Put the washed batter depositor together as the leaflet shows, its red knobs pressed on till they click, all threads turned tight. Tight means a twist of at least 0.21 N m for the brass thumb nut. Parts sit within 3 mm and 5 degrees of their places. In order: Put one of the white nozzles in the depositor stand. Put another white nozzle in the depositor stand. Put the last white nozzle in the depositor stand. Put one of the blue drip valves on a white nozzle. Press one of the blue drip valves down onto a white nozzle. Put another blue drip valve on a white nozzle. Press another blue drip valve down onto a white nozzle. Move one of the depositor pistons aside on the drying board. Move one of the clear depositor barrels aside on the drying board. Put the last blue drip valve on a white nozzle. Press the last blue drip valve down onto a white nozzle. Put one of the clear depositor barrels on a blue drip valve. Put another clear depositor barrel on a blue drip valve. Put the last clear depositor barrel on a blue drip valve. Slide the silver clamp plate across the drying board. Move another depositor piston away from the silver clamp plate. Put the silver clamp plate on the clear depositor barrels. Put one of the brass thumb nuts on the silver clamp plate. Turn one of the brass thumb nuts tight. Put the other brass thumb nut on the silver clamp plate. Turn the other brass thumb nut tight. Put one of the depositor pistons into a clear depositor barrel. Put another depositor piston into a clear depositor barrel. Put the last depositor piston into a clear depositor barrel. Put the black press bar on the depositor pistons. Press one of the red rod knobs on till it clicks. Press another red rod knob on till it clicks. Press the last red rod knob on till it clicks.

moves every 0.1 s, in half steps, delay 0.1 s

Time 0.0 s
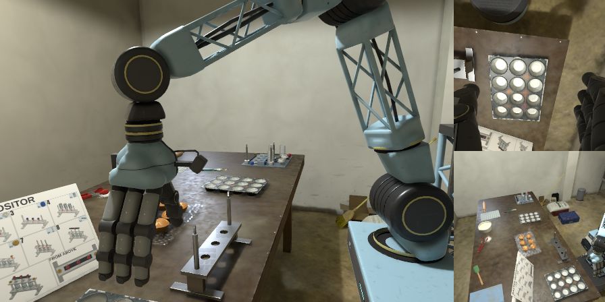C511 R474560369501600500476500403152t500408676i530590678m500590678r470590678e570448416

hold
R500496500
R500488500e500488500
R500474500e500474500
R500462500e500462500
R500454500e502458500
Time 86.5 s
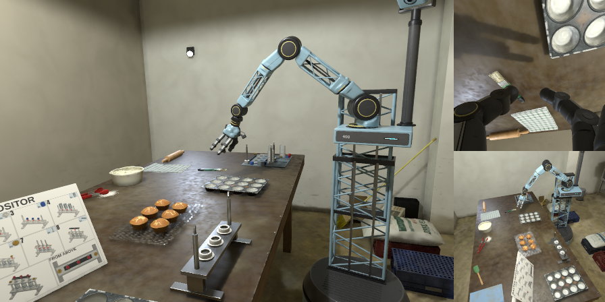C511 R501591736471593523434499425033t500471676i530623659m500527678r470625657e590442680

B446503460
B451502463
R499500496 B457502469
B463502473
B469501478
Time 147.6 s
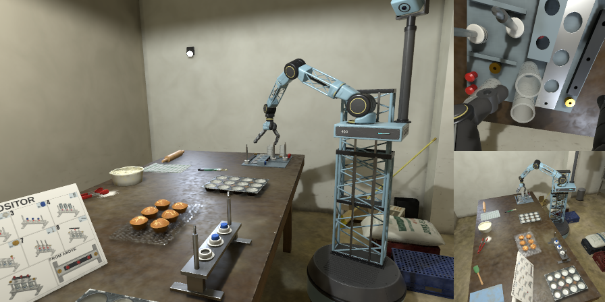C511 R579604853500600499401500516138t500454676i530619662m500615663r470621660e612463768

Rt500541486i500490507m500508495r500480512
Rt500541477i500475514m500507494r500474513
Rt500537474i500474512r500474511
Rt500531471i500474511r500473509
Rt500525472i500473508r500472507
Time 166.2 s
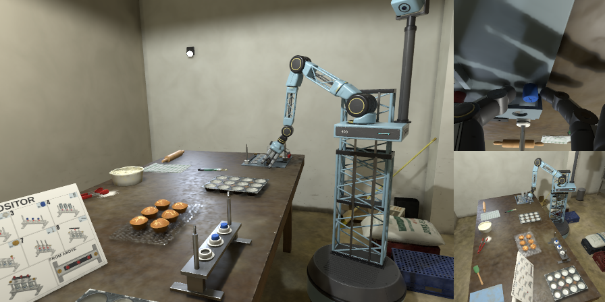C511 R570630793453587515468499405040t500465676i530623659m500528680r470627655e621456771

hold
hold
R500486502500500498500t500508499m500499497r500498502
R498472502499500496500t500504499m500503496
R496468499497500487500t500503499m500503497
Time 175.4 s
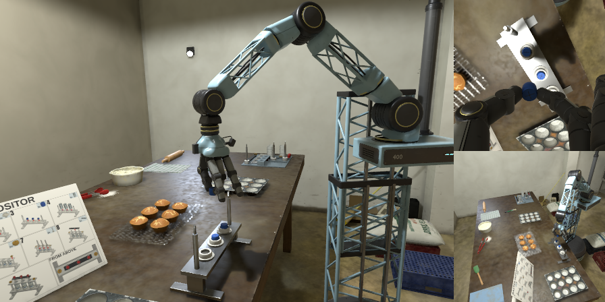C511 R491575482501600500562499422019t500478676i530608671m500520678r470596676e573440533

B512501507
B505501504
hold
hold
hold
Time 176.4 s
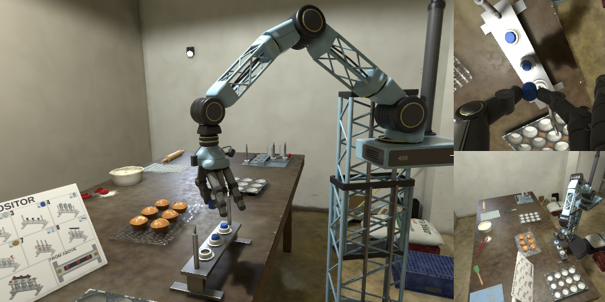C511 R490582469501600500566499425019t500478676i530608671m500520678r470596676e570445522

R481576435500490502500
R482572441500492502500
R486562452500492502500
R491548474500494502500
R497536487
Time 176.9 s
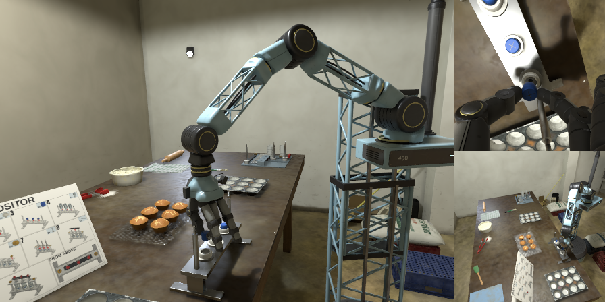C511 R486601455501600500572499431019t500478676i530608671m500520678r470596676e561462511

R500518498
hold
hold
R500500500
R500502500
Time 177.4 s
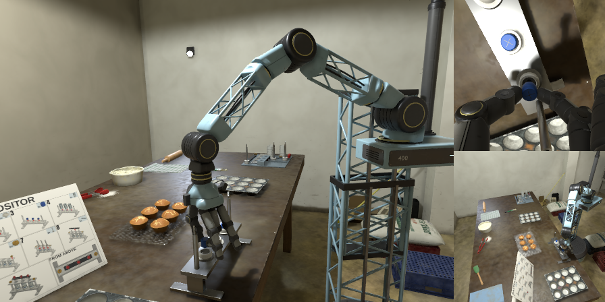C511 R486604454501600500573499431019t500478676i530608671m500520678r470596676e560466509

R500512500498500500500
R500522502496502499500
R500526502
R500522500
R502512498
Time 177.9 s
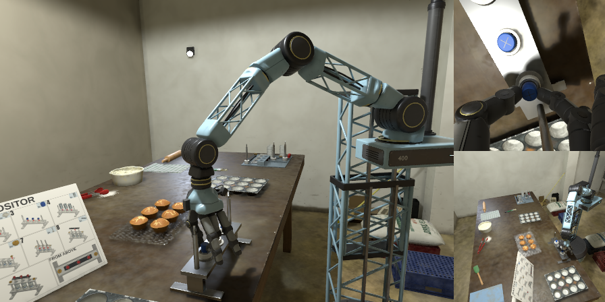C511 R485609454501600498572498431019t500478676i530608671m500520678r470596676e558468510

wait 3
Rt500510497m500485495
Rt500501500m500499500
Rt500499500m500501500
hold
Rt500499500
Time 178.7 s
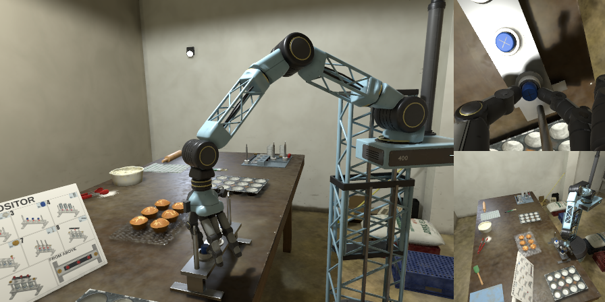C511 R485610454501600498572498431023t500476676i530608671m500522678r470596676e558469510

R500500500m500500499
Rt500495500i500501499m500504500r500502499
Rt500491500i500508494m500508500r500515492
Rt500493500i500511492r500517491
Rt500496500i500510492m500504500r500519487
Rt500499500i500506495m500501500r500513491
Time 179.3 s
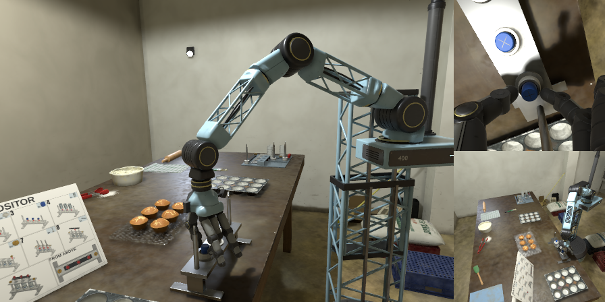C511 R485610454501600498572498431036t500469676i530611668m500529678r470608670e558469510

Ri500508494r500511491
Ri500508493r500507494
Ri500507494r500504496
R500498500
Rr500502499
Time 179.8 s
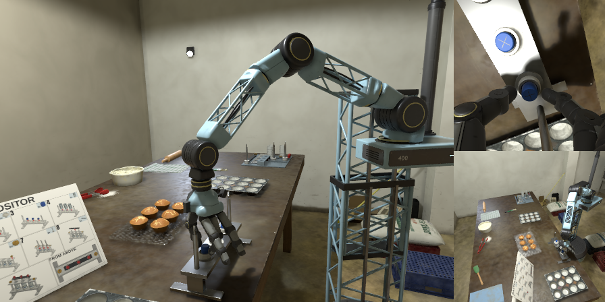C511 R485610454501600498572498431039t500468676i530623658m500530678r470623658e558469510

R502488500
R502472500
R494466507
R482474517502500500500
R475490521
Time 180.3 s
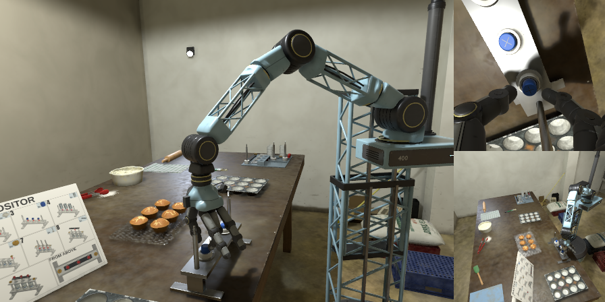C511 R485605455501600498572498431039t500468676i530624657m500530678r470625657e559466511

R477502520502500500500
R487512514502500500500
R495518505
R498524500
R500530500
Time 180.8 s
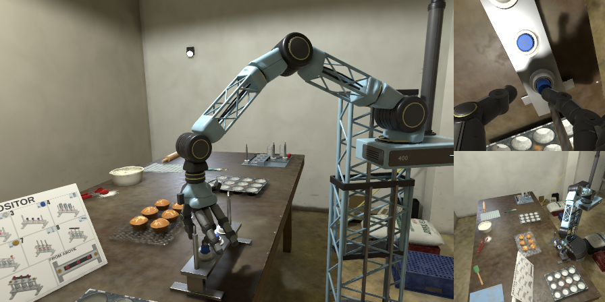C511 R480606459501600499572499431038t500468676i530624657m500529677r470625657e557469512

R500528500m500500501
R500520500
hold
Rm500502503
R500518502
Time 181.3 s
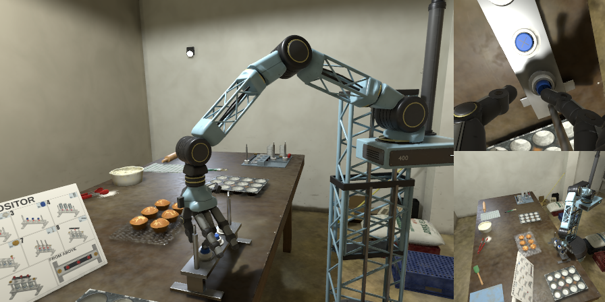C511 R481608458502600499572498431037t500468676i530624657m500528676r470625657e557471512

R500508502t500496500m500508504
R500492502t500492500m500513504
R499470506t500489500m500518503
R500446510502504502500t500490500m500518501
R495434532502512500500m500506499
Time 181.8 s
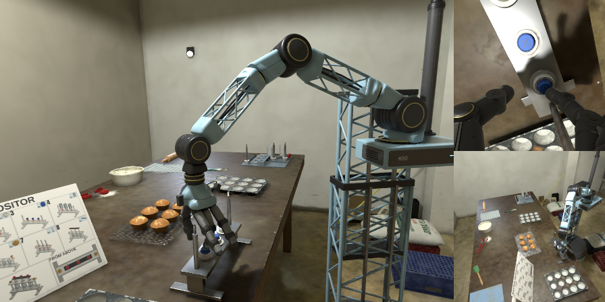C511 R480605459501600499572499430054t500462676i530624657m500539680r470625657e558469512

R489442559502522500500m500499498
R483454580500530500500e511464545
R483462590500534500500m500498499
R480470594500534500500t500499500
R480476592500534500500
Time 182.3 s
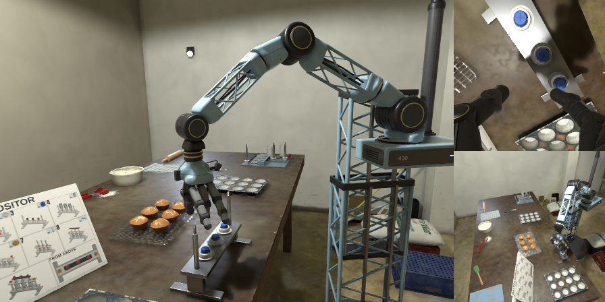C511 R477591475500600500556500417065t500456676i530624657m500544678r470625657e562458521

R480484592500536498500
R482488594500534498500
R484492586500532500500
R486496575500528500500
R488498559500522500500
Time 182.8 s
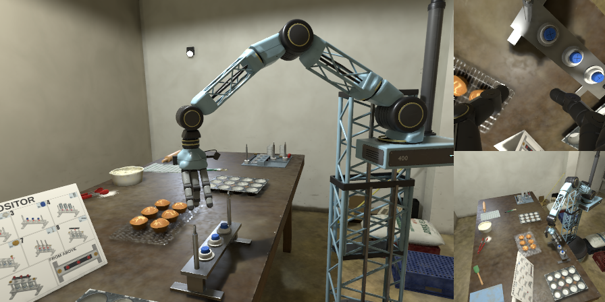C511 R472587501501600499524499403065t500455676i530624657m500543678r470625657e563454532

R491500543500516500500
R495500525500510500500
hold
R500500502502500500500
hold
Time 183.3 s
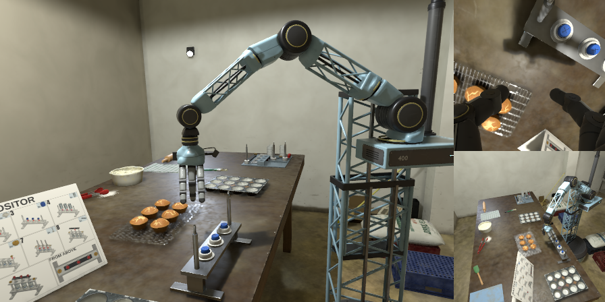C511 R470587509501600499514499401065t500455676i530624657m500543678r470625657e563454535

hold
B498500499
B494500495
B487500489
B480500483
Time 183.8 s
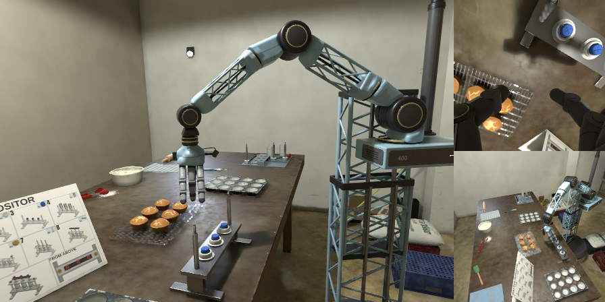C511 R469587511500600500514500401065t500455676i530624657m500543678r470625657e563454536

B472501478
R501500504 B465501473
B459501470
B454501465
B449502459
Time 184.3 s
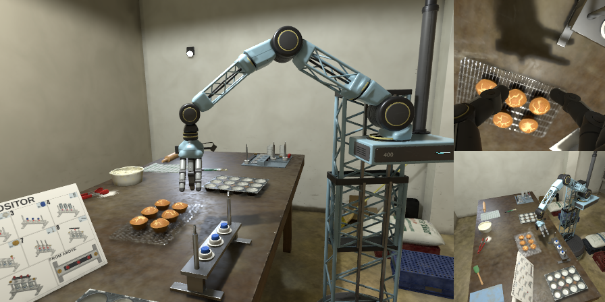C511 R465587545500600500505500400065t500455676i530624657m500543678r470625657e560454561

B443502454
R501498504 B438503452
R502498502 B435503449
B432503446
B430504445
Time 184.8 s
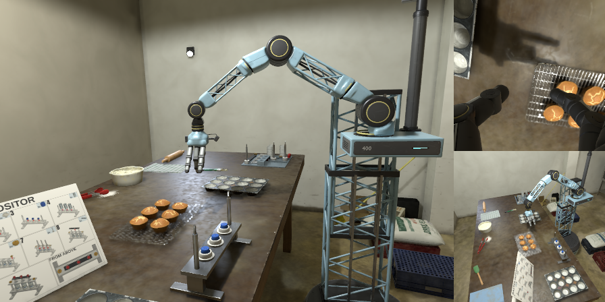C511 R465587611500600500487500401065t500455676i530624657m500543678r470625657e562454610

B428504442
B427504442
B426504443
B426504442
B427504443
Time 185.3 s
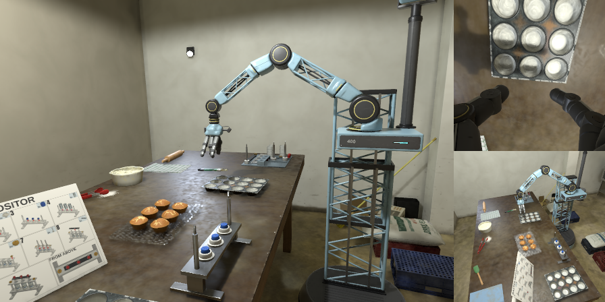C511 R481587690500600499467500406065t500455676i530624657m500543678r470625657e575454669

B430504445
B432504447
B435503450
B439503453
B444503455
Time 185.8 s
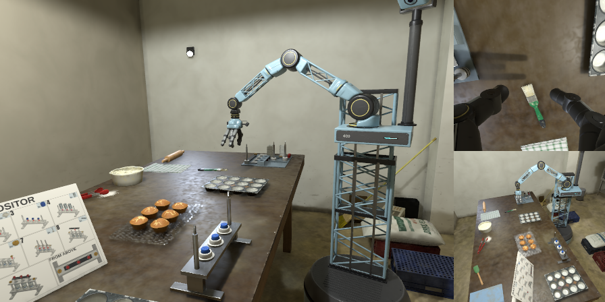C511 R512587762500600499448499415065t500455676i530624657m500543678r470625657e600454722

B449503459
B454502465
B459502470
R499500496 B466502474
B473501479
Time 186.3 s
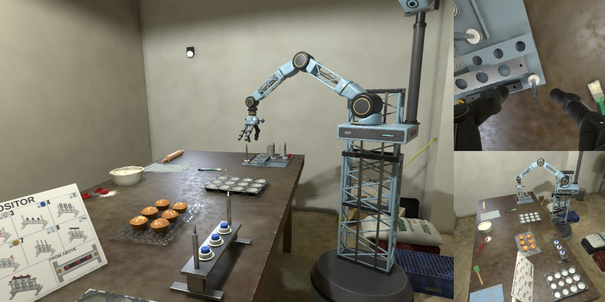C511 R544587809500600499436499423065t500455676i530624657m500543678r470625657e625454757

B480501487
R495498495 B487501492
B494501495
hold
hold
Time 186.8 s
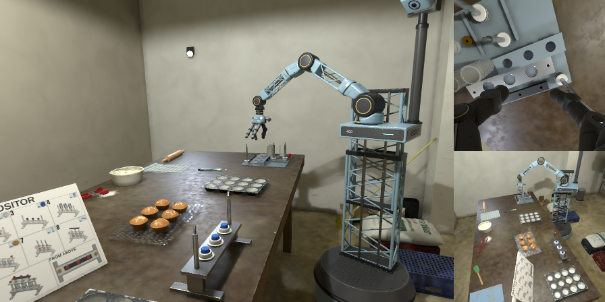C511 R556587824500600499432499426065t500455676i530624657m500543678r470625657e634454768

hold
R502500500
hold
hold
hold
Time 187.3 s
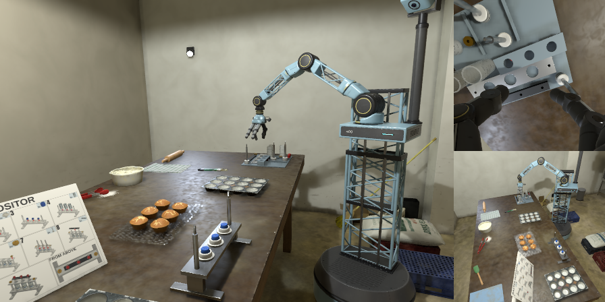C511 R556587824500600499432500427065t500455676i530624657m500543678r470625657e634454768

R512504513500506500500 B500500500
R523510527500512500500
R534518542500518500500
R540522551500524500500
R548526561500528500500
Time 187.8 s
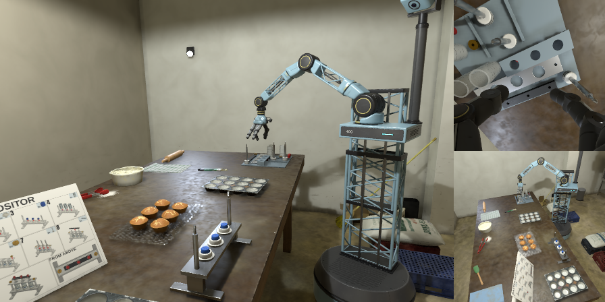C511 R561590831500600499425500434065t500455676i530624657m500543678r470625657e636456771

R555528569500532500500
R558528572500532500500
R555528567500530502500
R544530554500524502500
R533532538502518500500
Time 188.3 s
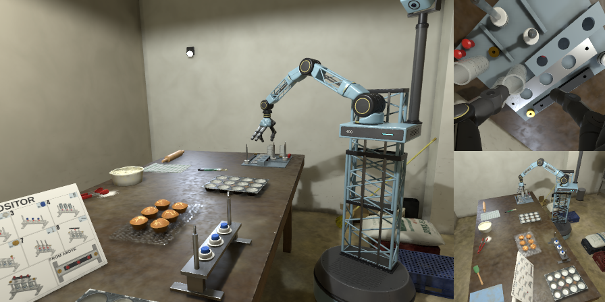C511 R575597849500600499409499457065t500455676i530624657m500543678r470625657e640463780

R516532520502510498500
R507528508
R502514502
R502504500500500500500
hold
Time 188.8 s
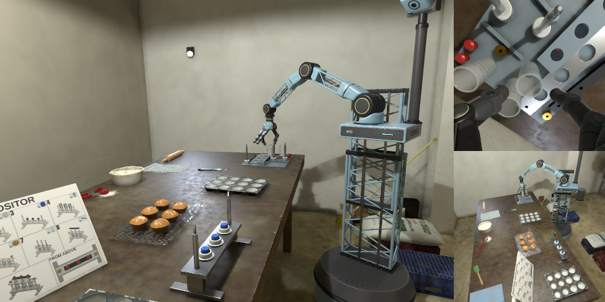C511 R578604853500600499407500463065t500455676i530624657m500543678r470625657e640467782

hold
R500514498
R500528498
R500540498
R498542500
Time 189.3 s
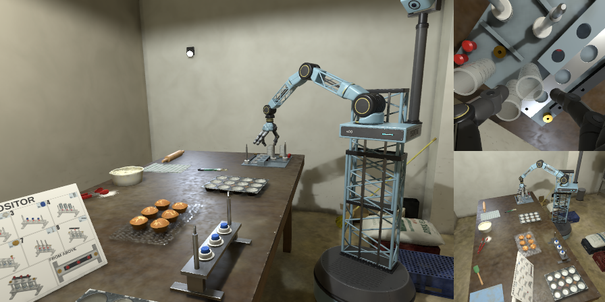C511 R579608853500600499407500463065t500455676i530624657m500543678r470625657e639470783

R500538500
R500528500
R500512500
hold
hold
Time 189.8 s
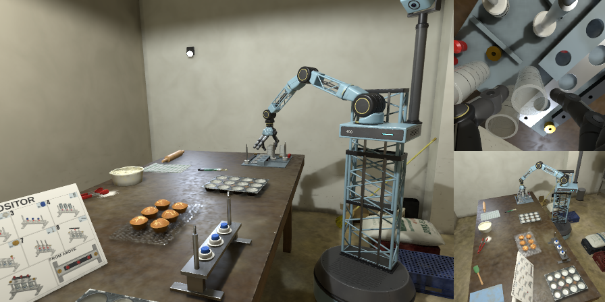C511 R578615853500600499407500463065t500455676i530624657m500543678r470625657e637474784

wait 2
Rt500504500m500497500
Rt500507500m500493500
Rt500510500m500490500
Rt500506500m500495500
Rt500506500m500495500
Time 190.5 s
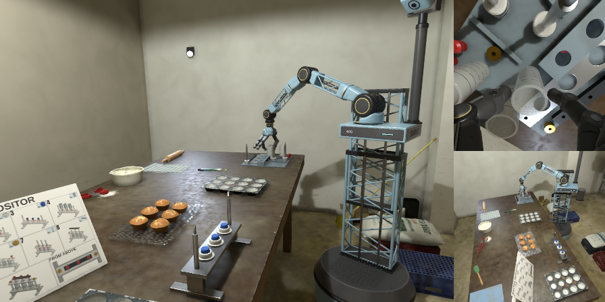C511 R578615853500600499407500463054t500461676i530624657m500538678r470625657e637474784

Rt500504499m500494499
Rt500513496i500495505m500481495r500496504
Rt500521493i500493506m500469489r500493506
R500490500t500523492i500493506m500466487r500493506
R500470500t500523493i500492506m500465487r500492506
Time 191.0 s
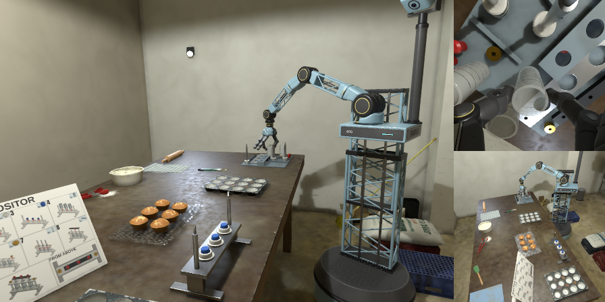C511 R578615852500600499407500463044t500466675i530619662m500533678r470620661e637474784

R500446498i500492506r500492506
R499424496i500492506r500492506
R496416489i500492505r500492505
R490412481i500492505r500492505
R484418470
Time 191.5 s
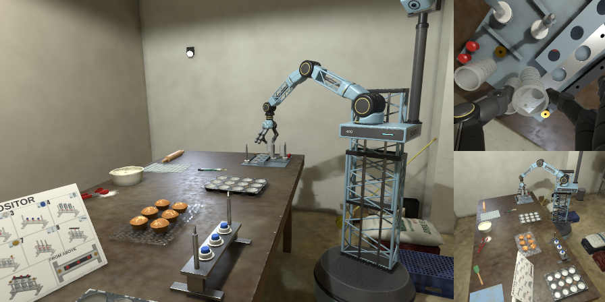C511 R578598851500600499407500463044t500466675i530607670m500533677r470608670e640464780

R479426457i500494503r500494504
R471438443
R466448431i500496502r500497502
R459458422i500495502r500500499
R455464413500502500500e489462455
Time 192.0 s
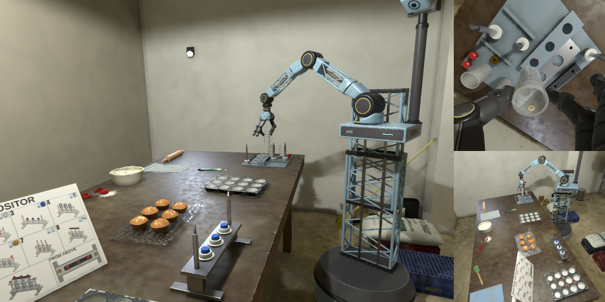C511 R569580835500600500407500463044t500466675i530599675m500533677r470601674e639448767

R452468408i500496502r500500499
R452470406r500496502
R455474413r500494503
R459478422
R468480440
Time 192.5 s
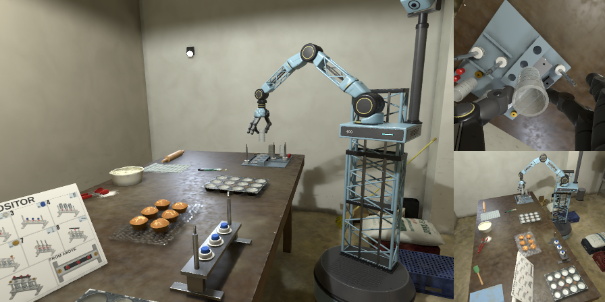C511 R558573814500600500407500464044t500467675i530595676m500533677r470597675e636441756

R479486457498500500500
R487490473
hold
hold
hold
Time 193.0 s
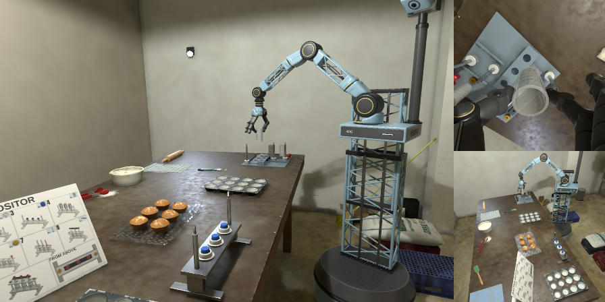C511 R554571805500600500407500464044t500467675i530595676m500533677r470596676e634438750

R500500500 B502500501
B506500505
B513500511
B521500516
B528500521
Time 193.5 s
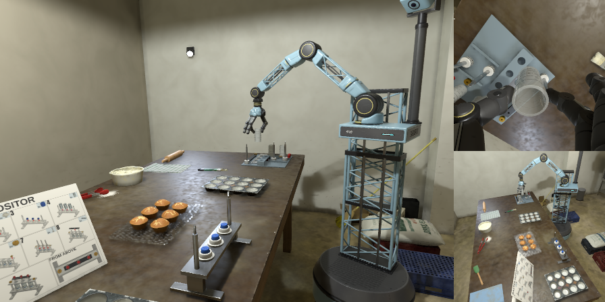C511 R549571799500600499408500462044t500467675i530595676m500533677r470596676e631438747

R499498496 B534501526
B540501532
R499498496 B547501535
R498500498 B553502540
B557502546
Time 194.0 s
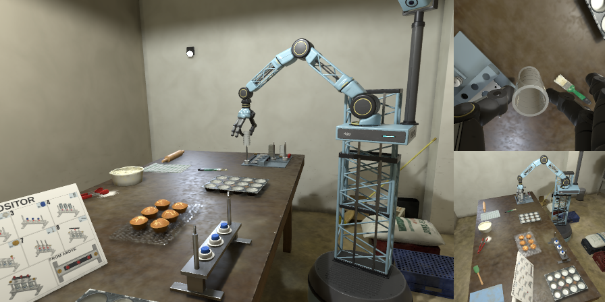C511 R522571758500600499413500450044t500467675i530595676m500533677r470595676e610438716

B561503549
B565503551
R501498496 B569503554
B571504556
B572504559
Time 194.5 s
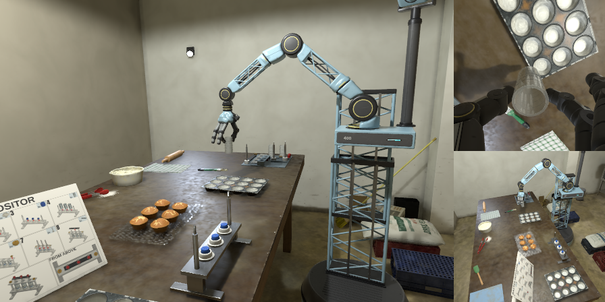C511 R495571699500600499423500436044t500467675i530595676m500533677r470595676e591438679

B573504558
B574504557
B574504558
B572504557
B570504556
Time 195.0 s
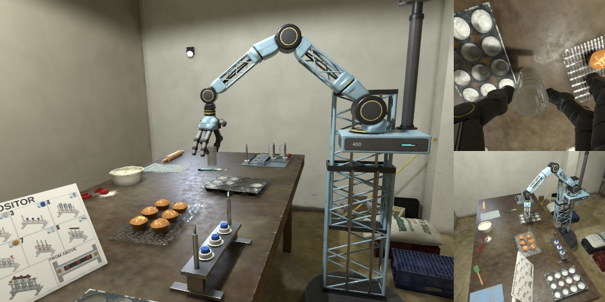C511 R477571620501600499439500421044t500467675i530595676m500533677r470595676e575438621

B568504553
B565503550
B561503547
B556503545
R502498502 B551502541
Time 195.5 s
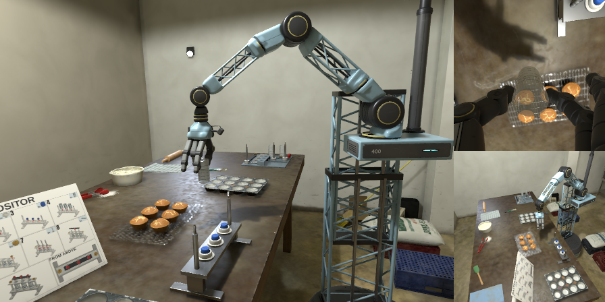C511 R475571548501600500456500410044t500467675i530595676m500533677r470595676e571438567

B546502535
B540502531
B533501526
B527501519
R499498506 B520501515
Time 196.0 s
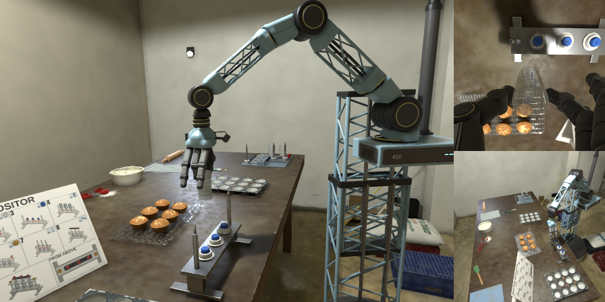C511 R482571504501600500467500406044t500467675i530595676m500533677r470595676e575438532

R499500504 B512501510
B505501504
hold
hold
R500498498
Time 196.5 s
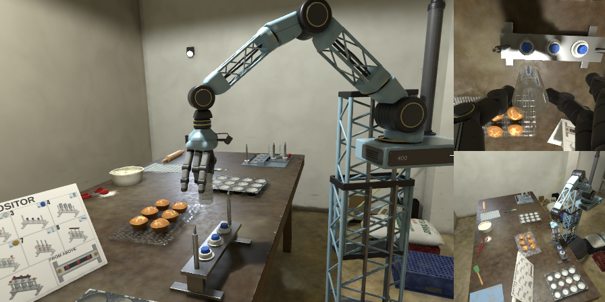C511 R483571497501600500469500405044t500467675i530595676m500533677r470595676e576438524

hold
hold
hold
hold
R507508487 B500500500
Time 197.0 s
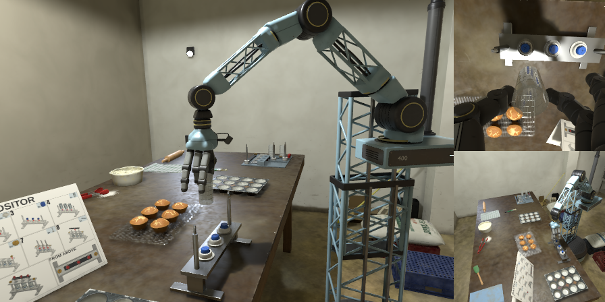C511 R483571496501600500469500405044t500467675i530595676m500533677r470595676e576438524

R512516472
R518526455
R522532443
R526540434500502500500
R527542432
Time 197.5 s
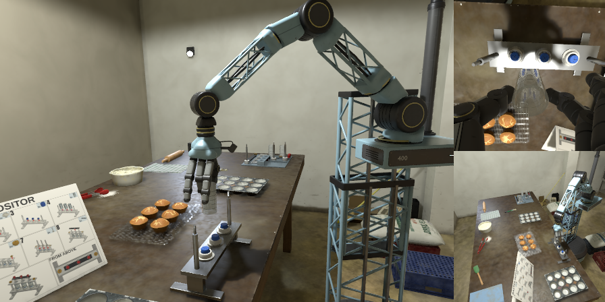C511 R487577486501600500469500405044t500467675i530595676m500533677r470595676e576440519

R523544441
R517540459
R510534480
R506528491m500464486r500499500
R500516498
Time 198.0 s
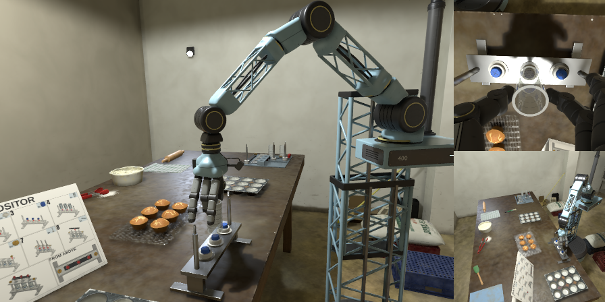C511 R492588474501600500468500405044t500467675i530595676m500533677r470595676e574445510

hold
hold
hold
hold
R502510502
R501522504498500502500
